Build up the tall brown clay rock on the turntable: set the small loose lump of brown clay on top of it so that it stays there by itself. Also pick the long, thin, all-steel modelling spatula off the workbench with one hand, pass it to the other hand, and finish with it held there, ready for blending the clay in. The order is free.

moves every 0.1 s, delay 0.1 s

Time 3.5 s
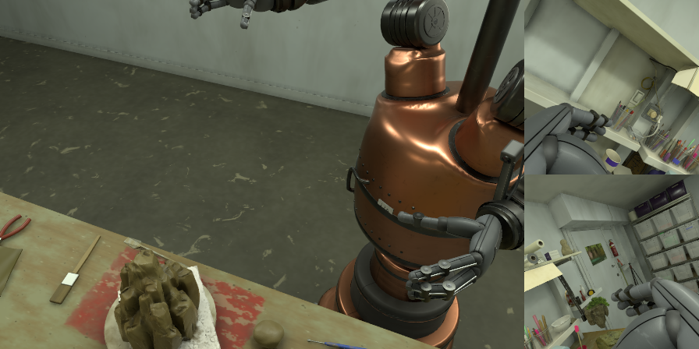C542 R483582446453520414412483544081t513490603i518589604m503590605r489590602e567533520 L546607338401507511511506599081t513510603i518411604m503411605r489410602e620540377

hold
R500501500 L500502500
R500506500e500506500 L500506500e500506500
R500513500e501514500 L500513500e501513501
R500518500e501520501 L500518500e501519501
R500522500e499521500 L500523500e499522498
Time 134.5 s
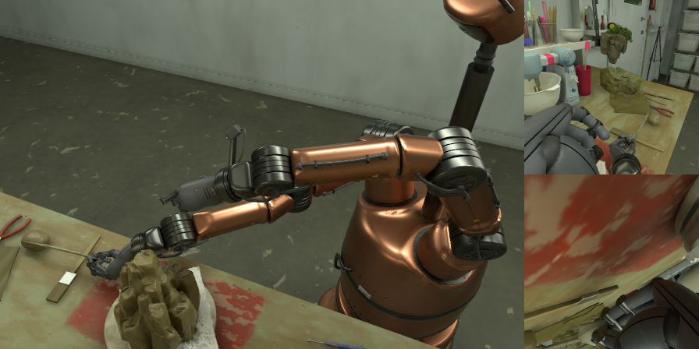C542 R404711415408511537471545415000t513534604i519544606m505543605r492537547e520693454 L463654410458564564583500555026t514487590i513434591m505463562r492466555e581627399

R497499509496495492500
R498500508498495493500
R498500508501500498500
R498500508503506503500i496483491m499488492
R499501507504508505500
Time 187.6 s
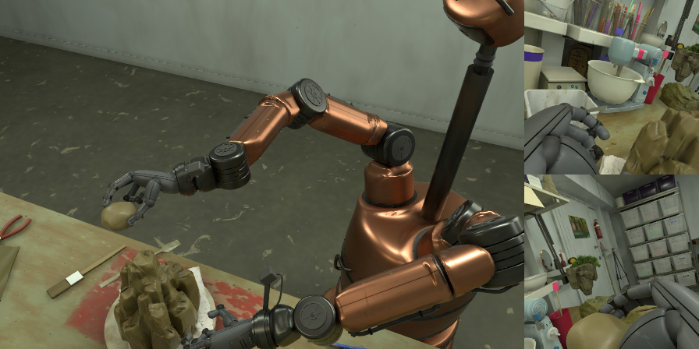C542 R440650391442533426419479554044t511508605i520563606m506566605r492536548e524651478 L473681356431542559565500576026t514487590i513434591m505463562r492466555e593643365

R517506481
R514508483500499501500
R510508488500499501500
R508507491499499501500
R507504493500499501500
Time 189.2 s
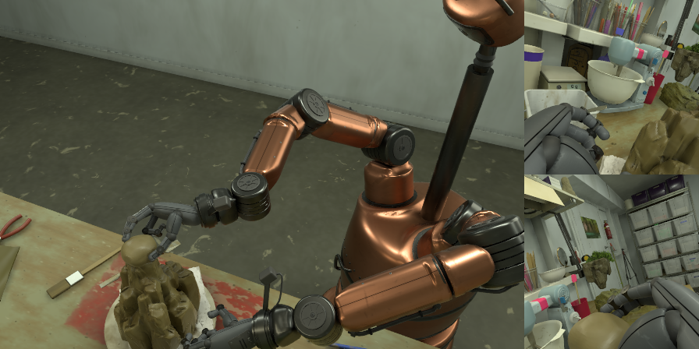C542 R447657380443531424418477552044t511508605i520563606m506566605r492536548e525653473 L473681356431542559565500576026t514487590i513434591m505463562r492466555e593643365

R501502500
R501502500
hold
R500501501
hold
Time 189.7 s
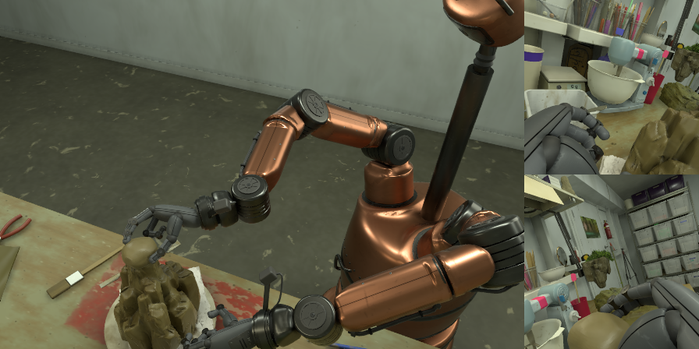C542 R448658380443531424418477552044t512508605i520563606m506566605r492536548e524653473 L473681356431542559565500576026t514487590i513434591m505463562r492466555e593643365

Rt501509499
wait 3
R501500499i499496500m500496500r500500501
R502500499t501506500i499500500m500499500r500499503
Rt501502500i500504500m500502500r500498506
Rt501501500i500505499m500503499r500498506
Ri500504499
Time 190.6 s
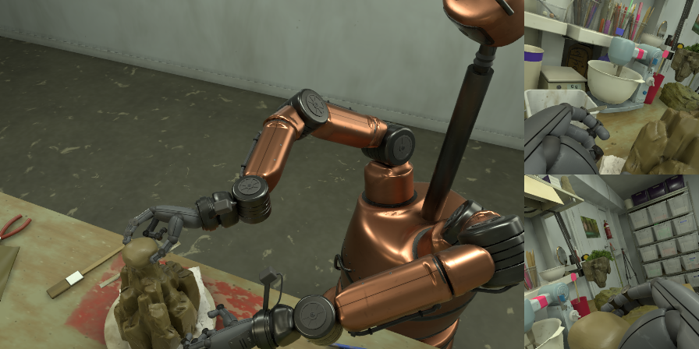C542 R448659380443531424418477552047t512508604i520567606m505568605r492534552e524653473 L473681356431542559565500576026t514487590i513434591m505463562r492466555e593643365

Ri500503499m500501500r500500502
Rt500502500r500500501
Ri500500501
Rt500498500i500503500m500503500
R501499500m500503500
Rt500497501i500502500m500503500
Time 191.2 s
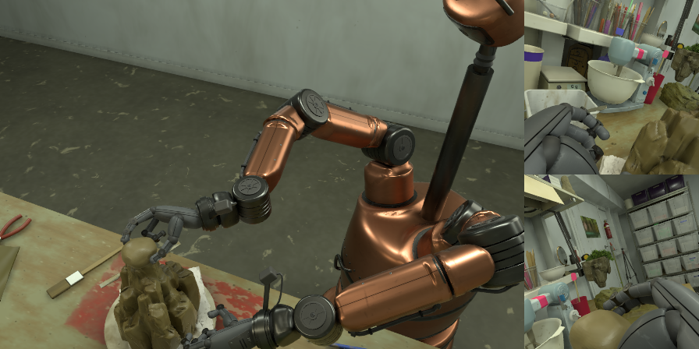C542 R448659380443531424418477552052t513508604i520572605m505572605r492534555e524653473 L473681356431542559565500576026t514487590i513434591m505463562r492466555e593643365

Rt500498500m500501500
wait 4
Rt500498500i500503500m500502500
R501500502
hold
R501499503
hold
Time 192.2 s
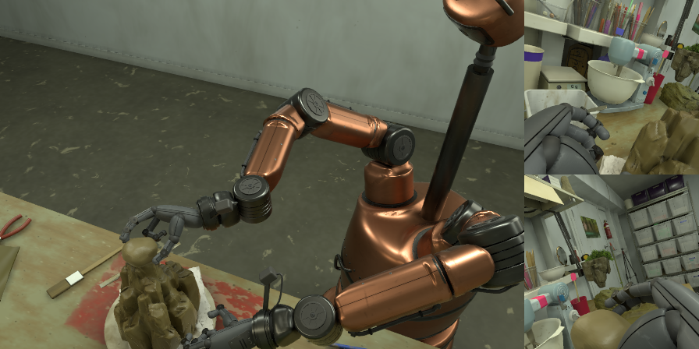C542 R448659380443531424418477552058t512504604i520575605m506575605r492534555e524652474 L473681356431542559565500576026t514487590i513434591m505463562r492466555e593643365

hold
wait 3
Rt500491500i500508500m500509500
hold
hold
hold
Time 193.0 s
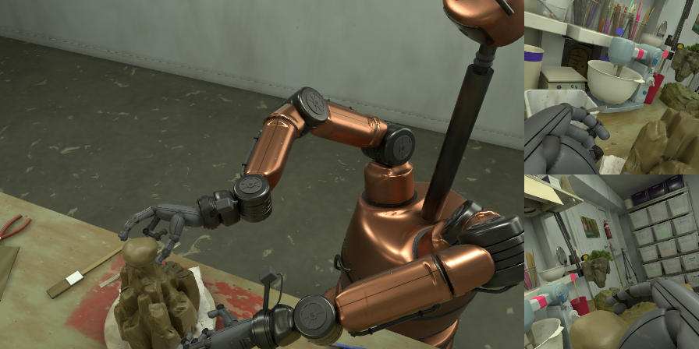C542 R448658381443531424418477552074t512496604i520582605m506583605r492534555e524652474 L473681356431542559565500576026t514487590i513434591m505463562r492466555e593643365

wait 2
R501499501
R502499502
R503499504
R505499507
R507498511
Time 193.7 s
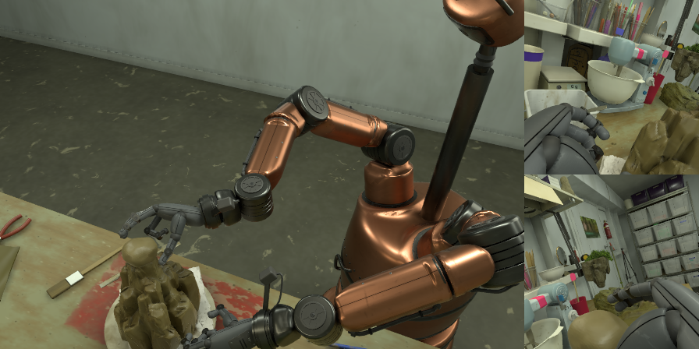C542 R449658382443531424418477552076t512495604i520583605m506584605r492534555e525651476 L473681356431542559565500576026t514487590i513434591m505463562r492466555e593643365

R509497515
R512497518
R515498521
R513500525
R507502530502500500500e504489528
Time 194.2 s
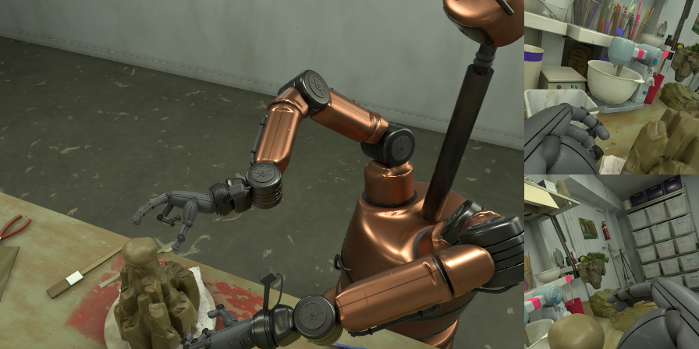C542 R455658391443531424418477552076t512495604i520583605m506584605r492534555e527644487 L473681356431542559565500576026t514487590i513434591m505463562r492466555e593643365

R500506533503500500500e503491529
R493510536503501500500
R487514537504501500500
R480520538505501500500
R475525537504501500500
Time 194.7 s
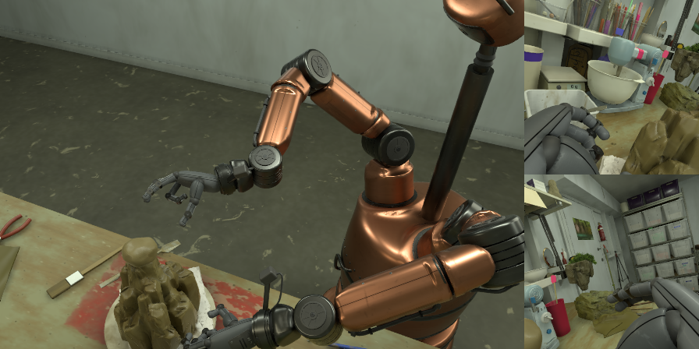C542 R452663410442535426418474551076t512495604i520583605m506584605r492534555e528641502 L473681356431542559565500576026t514487590i513434591m505463562r492466555e593643365

R472529535504501500500
R470531532505501500500
R470532527505501499500e487517512
R469533523505501499500
R465535521504501500500
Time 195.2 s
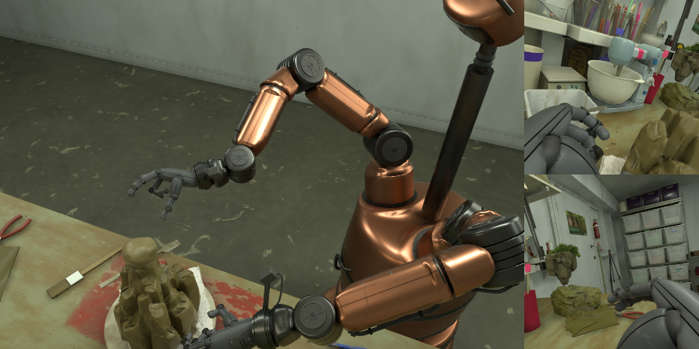C542 R437680427442542430419471550076t512495604i520583605m506584605r492534555e523648509 L473681356431542559565500576026t514487590i513434591m505463562r492466555e593643365

R463536516504501500500
R463537512504501500500
R467535507505501500500
R471534504504501500500
R475531500503501500500
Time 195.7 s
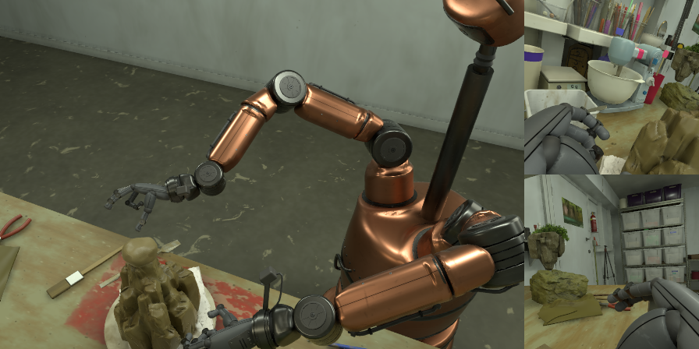C542 R418700434441548435419466549076t512495604i520583605m506584605r492534555e513663505 L473681356431542559565500576026t514487590i513434591m505463562r492466555e593643365

R478528499503501500500
R483523498503500500500
R487519497502500500500
R490514497501501500500
R493511498501501500500
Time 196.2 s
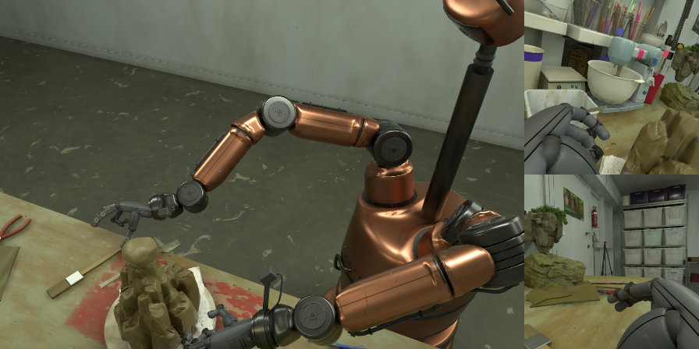C542 R408713433440551438420464548076t512495604i520583605m506584605r492534555e509675498 L473681356431542559565500576026t514487590i513434591m505463562r492466555e593643365

R496506499
hold
hold
hold
R500504502501500500500
R499508503
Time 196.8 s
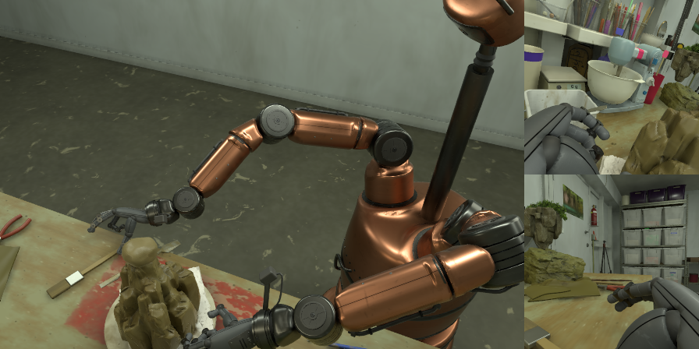C542 R406716433440551438420464548076t512495604i520583605m506584605r492534555e508677497 L473681356431542559565500576026t514487590i513434591m505463562r492466555e593643364

R499508503
R499506502
R498504503
R497502505
R494501508
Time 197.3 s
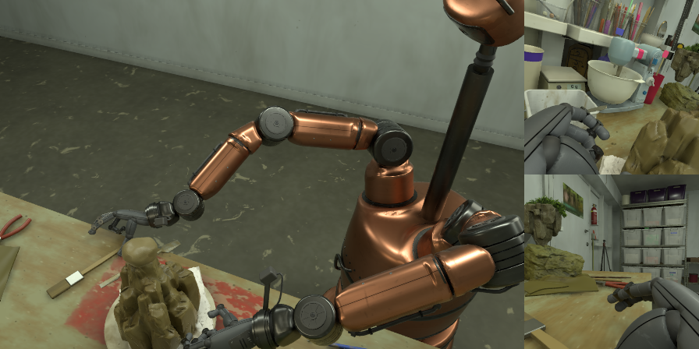C542 R405719434440552439420464548076t515495604i520583605m506584605r492534555e508679497 L473681356431542559565500576026t514487590i513434591m505463562r492466555e593643364

R491500510t497500500
R489500511
R487500512t496501500
R485501512
R485501512t495501500
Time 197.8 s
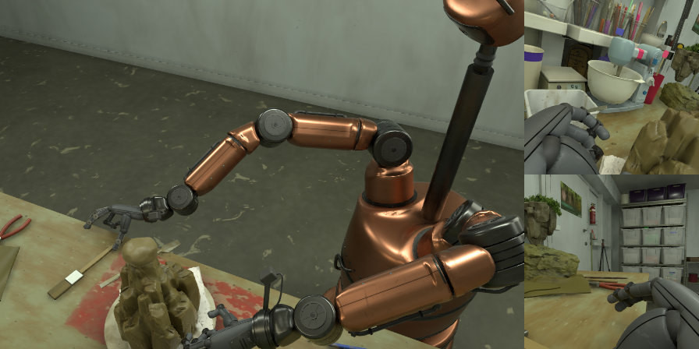C542 R400719440440552439420464548076t515495604i520583605m506584605r492534555e507682497 L473681356431542559565500576026t514487590i513434591m505463562r492466555e593643365

R485501510
R485501509t494501500
R486501507
R488501505
R491501503t494502500
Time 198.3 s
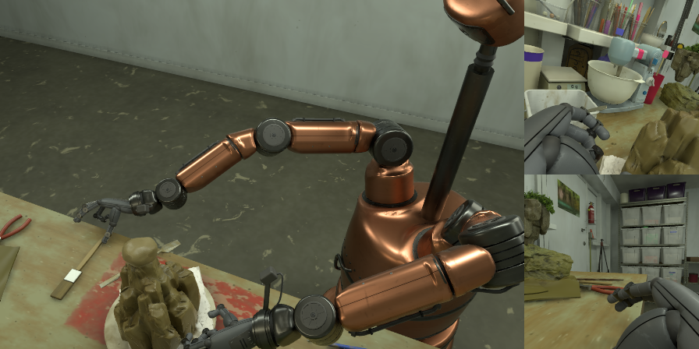C542 R392719444440552438420464548077t514494604i520583605m506584605r492534555e507688493 L473681356431542559565500576026t514487590i513434591m505463562r492466555e593643364

R495501501t493502500
R499499500
R502496499
R503490499
R504486498
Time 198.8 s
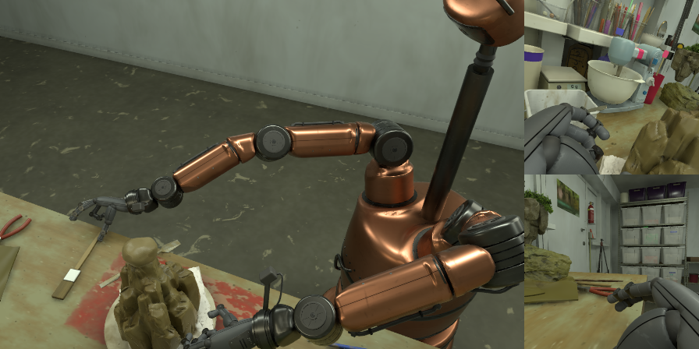C542 R391718445440552439420464548075t509496605i520583605m506584605r492534555e507687492 L473681356431542559565500576026t514487590i513434591m505463562r492466555e593643365

R504489498500500501500t502499500
Rt504499500
Rt505499500
Rt503499500
R501499501501500501500t502505500i500494500m500494500
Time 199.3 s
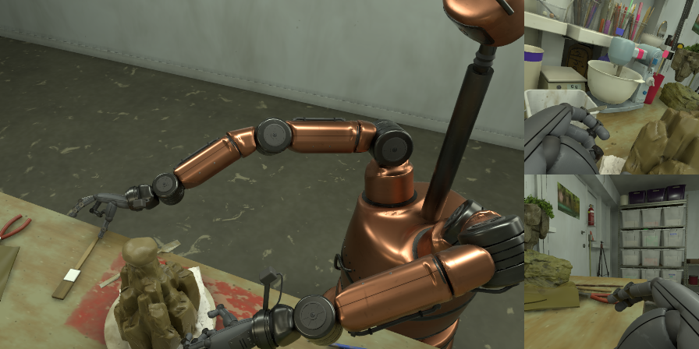C542 R392714444440551439420463548075t512496605i520583605m506584605r492534555e507685493 L473681356431542559565500576026t514487590i513434591m505463562r492466555e593643364

R505497503503499505500t501511500i500488500m500488500
R510494506504499511500t500511500i500489500m500488500
R517490508505498514500t500510500i500489500m500488500e501495533
R523487509506498514500t500503500i500496500m500495500
R529487511506498514500t500504500i500496500m500496500
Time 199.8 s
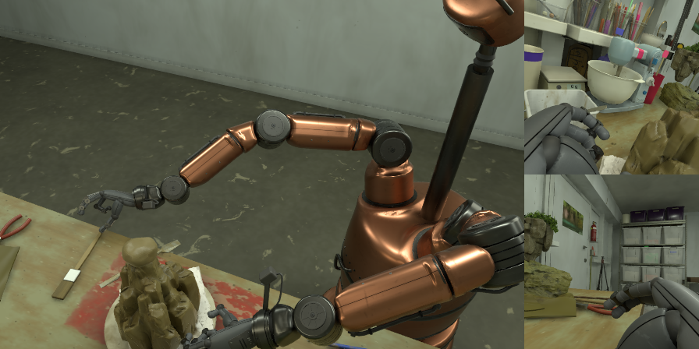C542 R397712447433546441426448543049t513508605i520569606m506570605r492534555e508682506 L473681356431542559565500576026t514487590i513434591m505463562r492466555e593643365

R533490512505497514500t500503500m500498500
R537496513506497514500
R540500513506498514500t500501500i500498500
R543502510506498513500t500507499i499495499m500496499r500500499
R544504508506498513500t500503500i500498500m500498500r500501500
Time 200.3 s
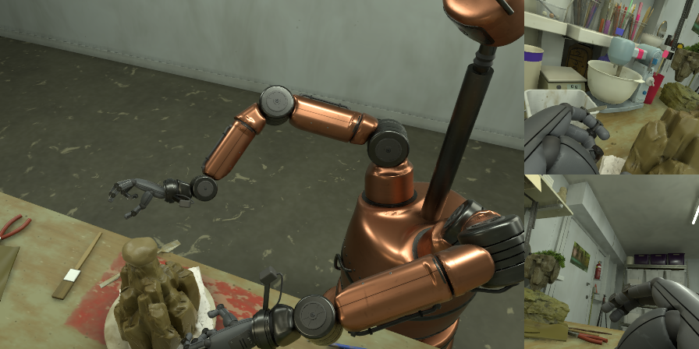C542 R416708454425533442441426534043t513511605i520566606m505567605r492534555e512675521 L473681356431542559565500576026t514487590i513434591m505463562r492466555e593643365

R543506506506498514500t500501500i500501500m500501500r500500501e505501517
R541507503506498514500t500498500r500500501
R537510500505498513500
R534512497506498513500
R531516493506498514500
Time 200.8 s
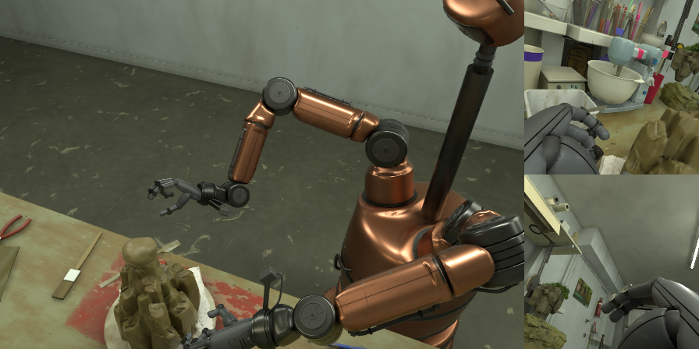C542 R438711456421520442461411523042t513513604i520566605m506567605r492534556e513676527 L473681356431542559565500576026t514487590i513434591m505463562r492466555e593643365

R528519490506498514500
R523520487506498513500
R518518485506498514500
R512514485506498514500
R508512486505498513500
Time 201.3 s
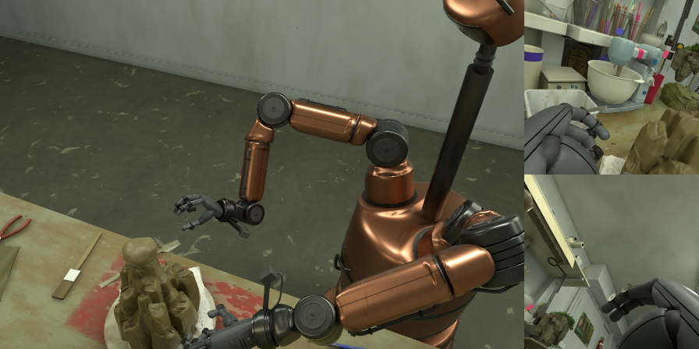C542 R451720449420506441485402511042t513512604i520566605m506567605r492534556e509687521 L473681356431542559565500576026t514487590i513434591m505463562r492466555e593643365

R506509487505498513500
R504507488506498513500
R502505489504499508500
R500504490
R495502489
